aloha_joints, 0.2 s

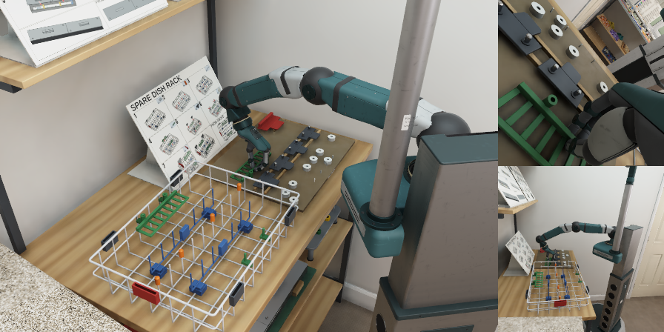R joints -40 82 40 92 166, 499 355 29, -6 14 -99, -64 -77 -7, 3, tips 15 37 124, 24 55 125, 6 55 125. Torso joints 751. Base. Camera -830 563 998, 80 -11 -58, -14 -99 0
[-0.691, 1.426, 0.692, 1.612, 2.905, 0.03, 0.015, 0.037, 0.124, 0.024, 0.055, 0.125, 0.006, 0.055, 0.125, 0.751, 0.000, 0.000, 0.000]

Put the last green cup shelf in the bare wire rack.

[-0.691, 1.424, 0.694, 1.611, 2.904, 0.00, 0.016, 0.049, 0.119, 0.023, 0.050, 0.123, 0.006, 0.050, 0.123, 0.751, 0.000, 0.000, 0.000]
